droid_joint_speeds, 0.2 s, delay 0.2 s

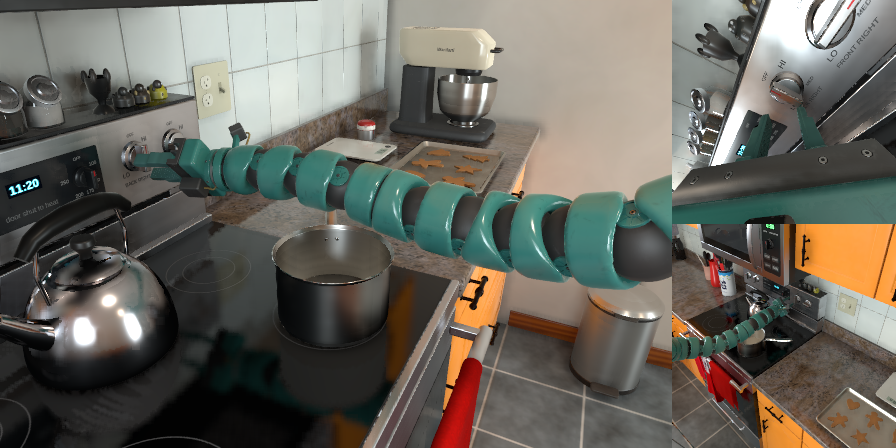R joints 3 18 27 8 -108 6 5, 761 -731 189, 81 -58 -8, -44 -52 -73, 36. Torso joints 729. Camera 712 107 459, -28 -86 -43, -95 31 0

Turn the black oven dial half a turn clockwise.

[-0.18, 0.05, 0.01, -0.03, -0.42, 0.04, -0.36, 0.67, 0.000]
